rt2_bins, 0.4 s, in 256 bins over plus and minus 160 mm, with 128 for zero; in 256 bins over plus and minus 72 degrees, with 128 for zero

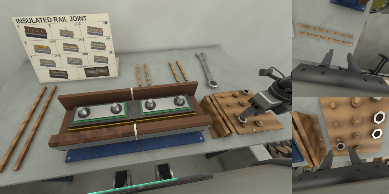R 262 -431 66, 0 0 -100, 9 -100 0, 46. L 301 440 231, -1 0 -100, -100 0 1, 44. Base. Head -8 53. Camera 114 -10 443, 60 -8 -79, -14 -99 0

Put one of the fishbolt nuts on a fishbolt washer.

0 128 128 116 128 127 127 148 128 128 128 128 128 128 153 128 128 128 128 128
